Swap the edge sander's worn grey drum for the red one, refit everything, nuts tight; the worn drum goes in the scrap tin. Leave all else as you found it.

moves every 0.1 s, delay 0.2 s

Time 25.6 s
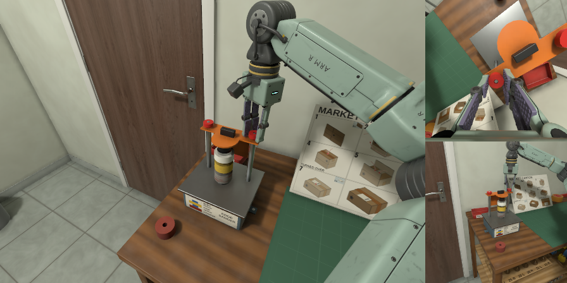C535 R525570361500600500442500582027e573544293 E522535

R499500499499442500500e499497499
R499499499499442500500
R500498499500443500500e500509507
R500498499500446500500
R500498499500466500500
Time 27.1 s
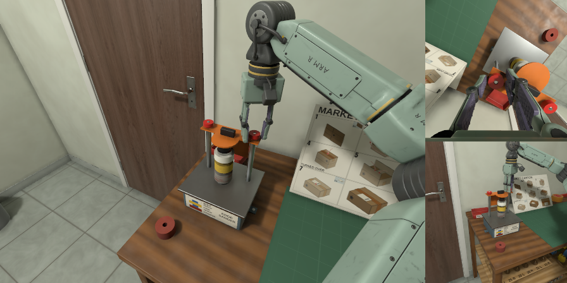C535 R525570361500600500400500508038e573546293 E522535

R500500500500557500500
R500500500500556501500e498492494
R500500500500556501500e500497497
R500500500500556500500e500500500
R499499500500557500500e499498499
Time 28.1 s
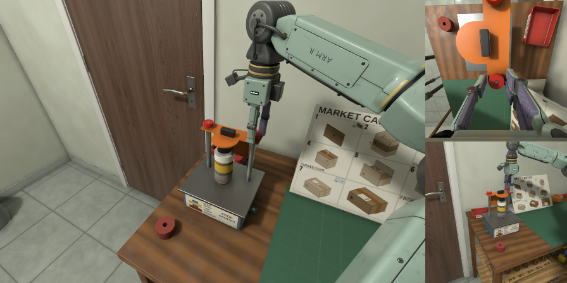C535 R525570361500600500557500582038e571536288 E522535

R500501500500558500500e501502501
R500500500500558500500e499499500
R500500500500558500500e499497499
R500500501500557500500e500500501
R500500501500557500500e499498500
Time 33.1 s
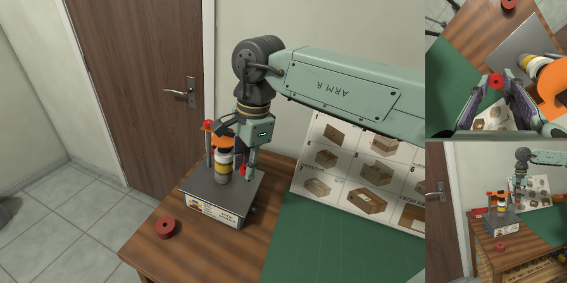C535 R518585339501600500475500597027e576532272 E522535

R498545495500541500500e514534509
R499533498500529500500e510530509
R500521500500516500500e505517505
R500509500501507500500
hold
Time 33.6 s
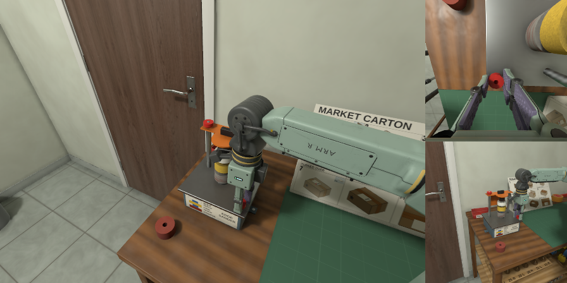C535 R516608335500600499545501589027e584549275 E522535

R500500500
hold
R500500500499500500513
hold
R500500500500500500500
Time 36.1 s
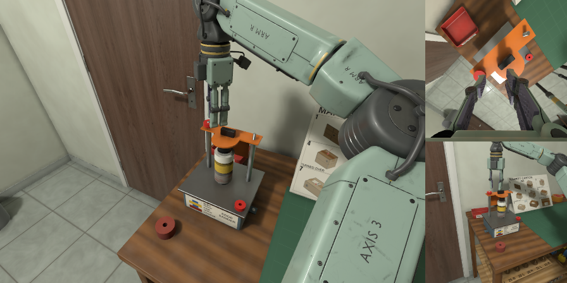C535 R498562369500600499526499403040e554533304 E522535

R496521509501543500500
R498518503501528500478
R500510501501514500500
R500504500500506500500
R500501500
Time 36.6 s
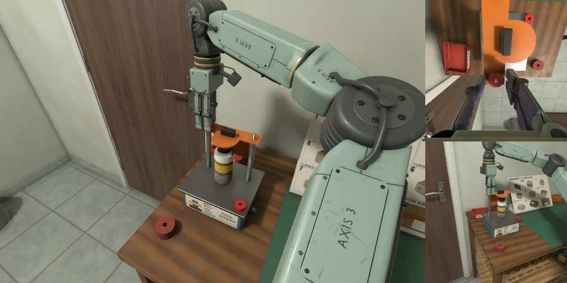C535 R494571376500600500454500411038e548534308 E522535

R500500500
hold
hold
hold
hold
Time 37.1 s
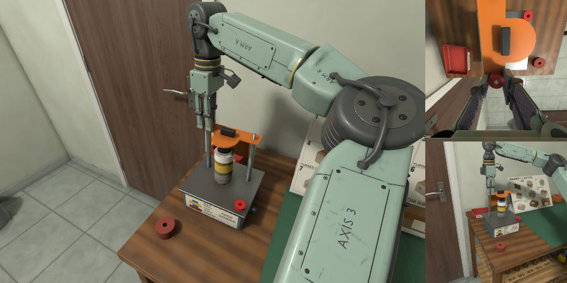C535 R495571376500600500451500413027e549533308 E522535

hold
R500500500500491500500
R500500500500480500500
R499500500500463500500
R499500500500449500500
R499500500500442500500
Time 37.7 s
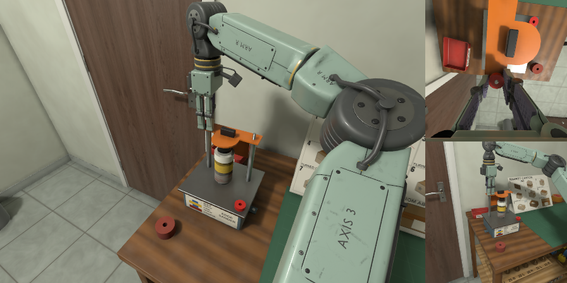C535 R495571376500600500470500405027e549534308 E522535

R500500500500440500500
R500500500500439500500
R500500500500439500500e501516509
R500500500500440500500
R500500500500439500500
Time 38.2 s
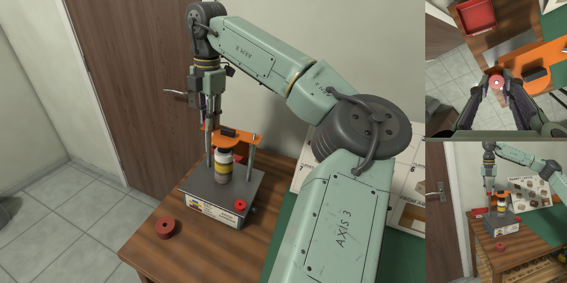C535 R494571376500600500570500429027e550541312 E522535

R500500500500439500500e500503502
R500500500500440500500
R500500500500440500500e500502501
R500500500500440500500e500496498
R500500500500439500500
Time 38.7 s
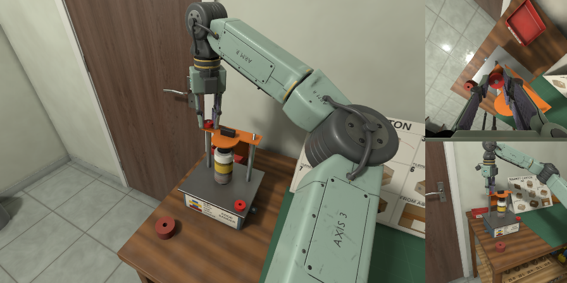C535 R494571376500600500595500531027e550546315 E522535

R500500500500439500500e499502502
R500500500500440500500e500498499
R499500500500439500500
R499500500500440500500e499498500
R499500500500439500500e499498500
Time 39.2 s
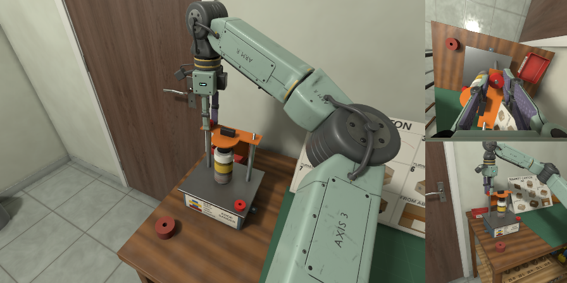C535 R495571376500600500514500599027e550546314 E522535

R499500500500439500500
R499500500500439500500e499498500
R499500500500440500500
R499500500500439500500e499501501
R499499500500439500500e499497500
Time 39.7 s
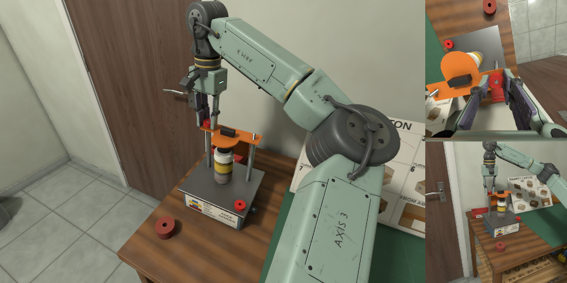C535 R495571376500600500417500556027e550546314 E522535

R499499500500441500500
R499498500500451500500
R499497500500462500500
R499497500500479500500
R499497500500492500500
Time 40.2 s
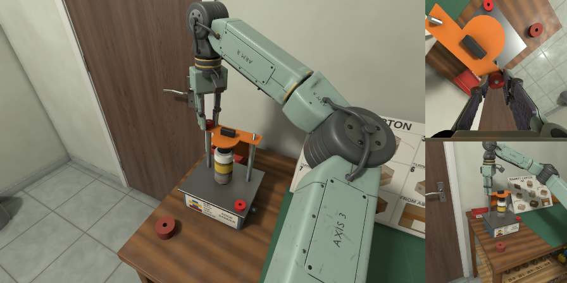C535 R495571376500600500408500460027e550547315 E522535

hold
hold
R499499500500508500511
R499500500500519500500
R499500500500535499500
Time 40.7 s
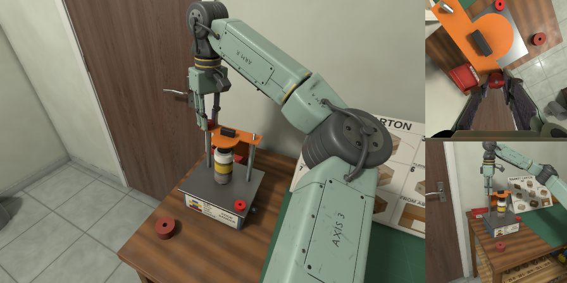C535 R495571376500600500414500450027e550548316 E522535

R501500499500549499500
R501500499500555500500
R500500500500556501500
R500500500500556500500
R500500500500555500500e499485491
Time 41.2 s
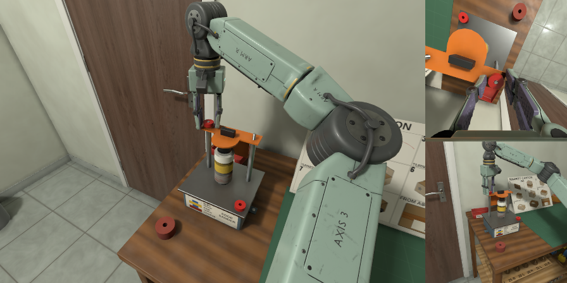C535 R495571376500600500403500525038e550545314 E522535

R500500499500556500500
R500500500501555500500
R500500500501557500500e500494496
R500500500500556500500e500498499
R500500500500556501500e500498499
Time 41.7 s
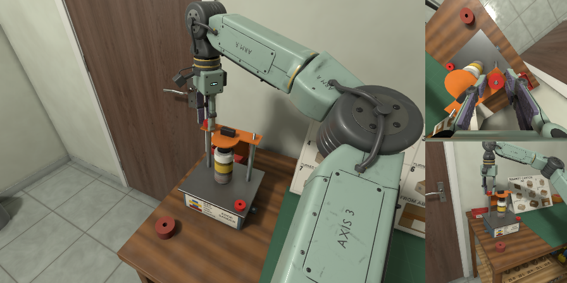C535 R495571376501600500471500596038e549537310 E522535

R500500500500555501500e501501500
R500500500500557500500
R500500500500556500500e499500501
R499499500500556500500e500500500
R500500501500555500500e501504502
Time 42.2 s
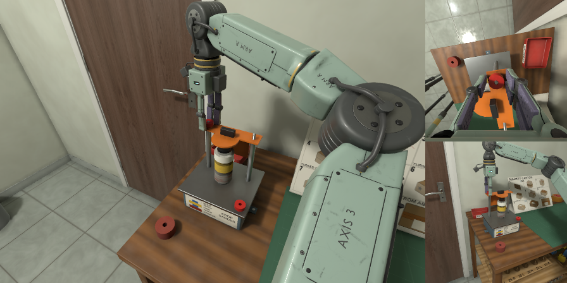C535 R494571376500600500568500573038e549536309 E522535

R500500501500555500500
R500501500500555500500e500500500
R500500500500555500500e500501500
R500500500500556500500e500503502
R500500500500557500500e500501501
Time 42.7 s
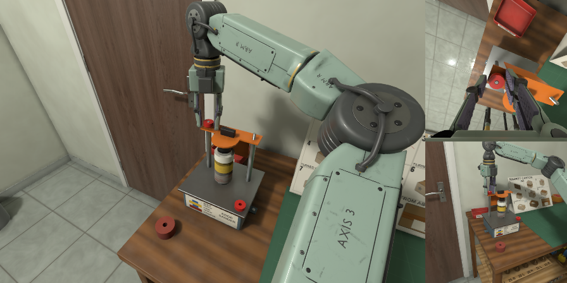C535 R494571376500600500598500480038e549536310 E522535

R500500500500550500486
R500500500500524500500
R500499500500495500500
R500500500500468500500
R500500500500451500500
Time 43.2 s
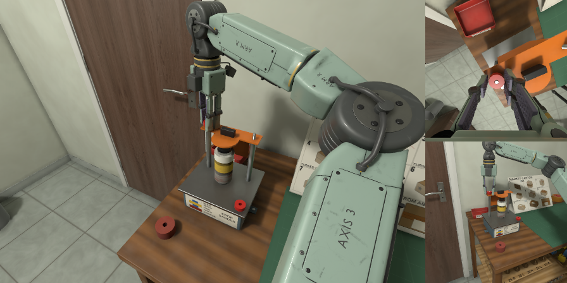C535 R494571376500600500560500420029e549536309 E522535

R500500500500445500500
R500500500500443500500
R500500501500442500500
R500500501500443500500
R500500501500443500500
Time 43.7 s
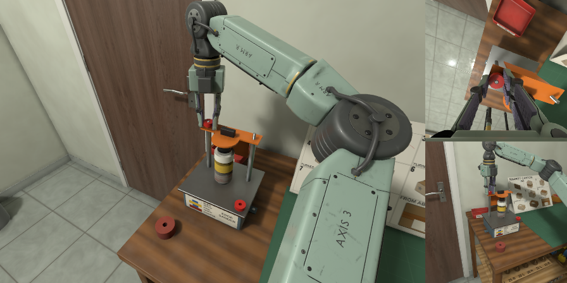C535 R494571376500600500600500499027e550541312 E522535

R500500501500443500500
R500500501500442500500e501502500
R500500501500442501500
R499500501500443501500e501501500
R499500501500444501500e500498499
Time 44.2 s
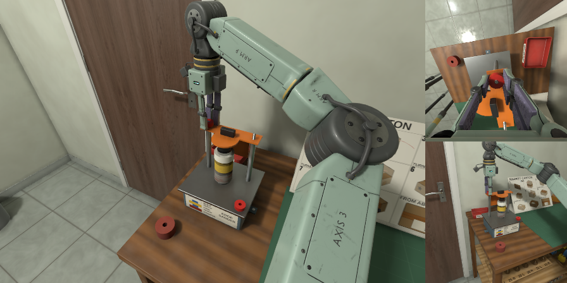C535 R495571376501600500550500587027e550545315 E522535

R499500501500443500500
R499500501500443500500e500500500
R499500500500443500500e500498499
R499500500500444500500
R499500500499444500500e500498498
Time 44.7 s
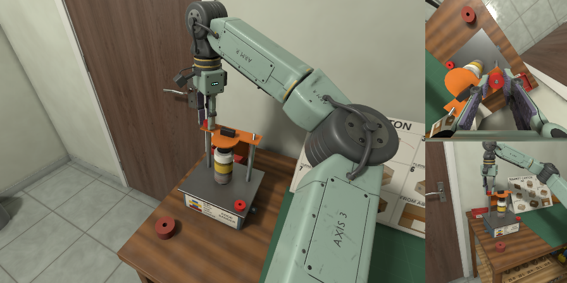C535 R495571376501600500449500586027e550546315 E522535

R499500500499442500500
R499499500500442500500
R499498500500444500500e499506504
R499498500499443500500e499496498
R499497500499448500500
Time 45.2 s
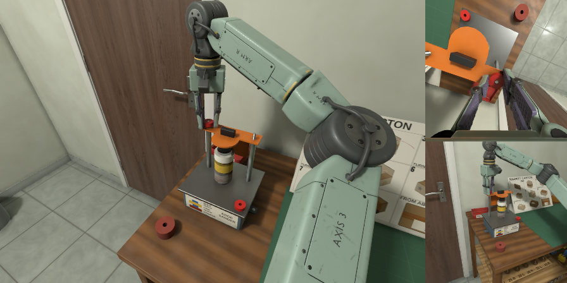C535 R495571376500600500400500499027e550547315 E522535

R499497500500466500500
R500497500500487500500
hold
hold
R500498499500509500511
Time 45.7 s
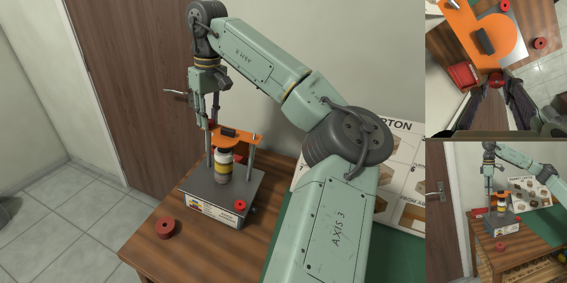C535 R495570376500600500419500441027e550547315 E522535

R500499499500519500500
R500500499500535500500
R500501500500549500500
R500501500500555500500
R500500500500557500500e500485491
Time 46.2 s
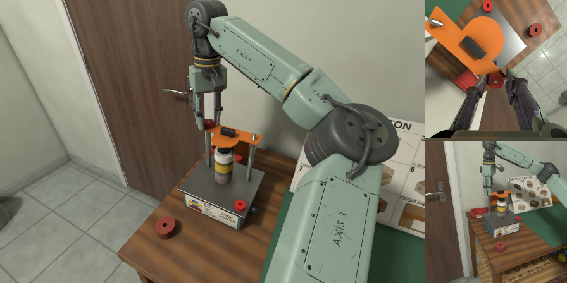C535 R495570376500600500403500476038e550546315 E522535

R500500500500557500500
R500500500501557500500
R500500500501558500500
R500500500500557500500e500494496
R500500500500558500500e500498499
